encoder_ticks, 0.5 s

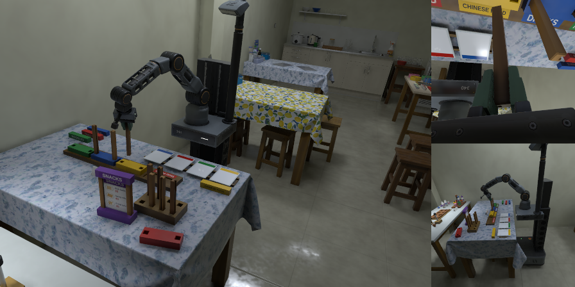R joints 11 40 77 -13 83 -30, 529 -132 252, -36 -15 -92, 39 -92 0, 17. Torso joints 553. Base. Camera 1620 806 839, -83 -36 -42, -43 90 8
2173,2502,2920,1905,2989,1704,17,553,0,0,2048

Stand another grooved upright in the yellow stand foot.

2263,2555,2832,1954,3043,1824,0,553,0,0,2048
